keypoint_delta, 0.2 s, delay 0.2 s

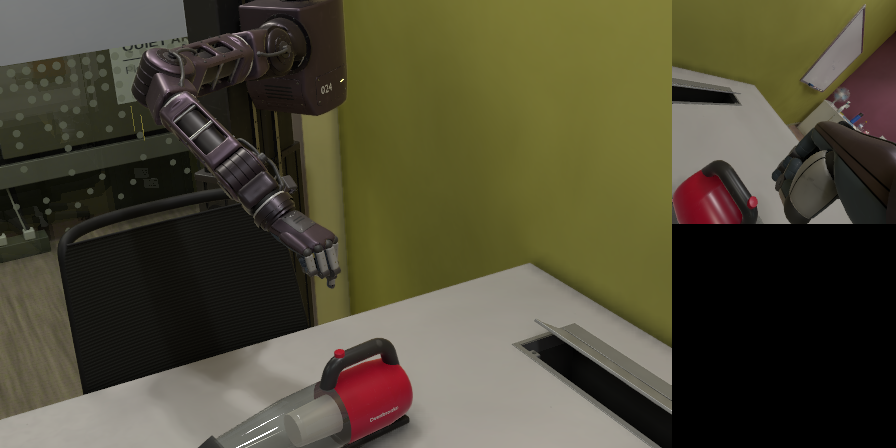R -50 639 1262, 20 98 -8, 77 -21 -60, 0, tips 18 37 67, 14 40 105, 5 36 63, -8 34 56, -19 33 50. Camera 895, -2 40 92, 100 6 0

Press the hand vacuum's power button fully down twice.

R501549475512499494511496492t500500500i500500500m500500500r500500500l500500500
